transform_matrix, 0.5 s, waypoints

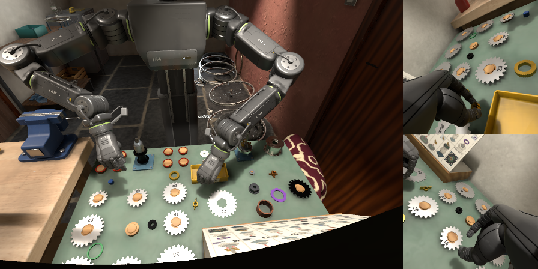R 470 -184 931, -3 12 -99, 97 26 1, 10, tips 13 23 105, 13 55 105, 5 37 62, -9 34 55, -18 33 50. L 505 74 850, -8 -8 -99, -72 70 0, 1, tips 12 -30 104, 13 -50 105, 5 -37 54, -8 -35 48, -18 -35 44. Base. Camera 886 24 1404, -74 9 -66, 12 99 0
right matrix: -0.256 0.966 -0.027 0.470 0.958 0.258 0.124 -0.184 0.127 0.006 -0.992 0.931; gripper: 0.010; thumb: 0.013 0.023 0.105; index: 0.013 0.055 0.105; middle: 0.005 0.037 0.062; ring: -0.009 0.034 0.055; little: -0.018 0.033 0.050
left matrix: -0.694 -0.715 -0.080 0.505 -0.710 0.699 -0.083 0.074 0.116 -0.001 -0.993 0.850; gripper: 0.001; thumb: 0.012 -0.030 0.104; index: 0.013 -0.050 0.105; middle: 0.005 -0.037 0.054; ring: -0.008 -0.035 0.048; little: -0.018 -0.035 0.044
base: 0.000 0.000 0.000

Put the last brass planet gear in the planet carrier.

right matrix: -0.256 0.966 -0.027 0.470 0.958 0.258 0.122 -0.184 0.125 0.005 -0.992 0.931; gripper: 0.011; index: 0.013 0.056 0.105; little: -0.017 0.033 0.049
left matrix: -0.851 -0.516 -0.102 0.474 -0.512 0.857 -0.061 0.140 0.119 0.000 -0.993 0.874; gripper: 0.000; thumb: 0.013 -0.040 0.101; index: 0.014 -0.041 0.102; ring: -0.008 -0.036 0.048; little: -0.018 -0.035 0.043
